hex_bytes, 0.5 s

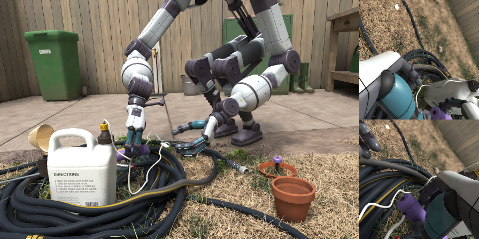R -188 333 911, -23 97 -4, 5 -3 -100, 27, tips 21 34 153, 31 82 154, 6 81 154. L -16 298 914, -98 19 -9, -18 -48 86, 59, tips 22 -18 153, 30 -97 155, 6 -98 154. Camera 494, -1 23 97, 100 4 0

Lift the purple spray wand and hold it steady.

7FC7F07F0800815808E5E8008008008008008008008008007C881596E800800800819800800800800800800800800800
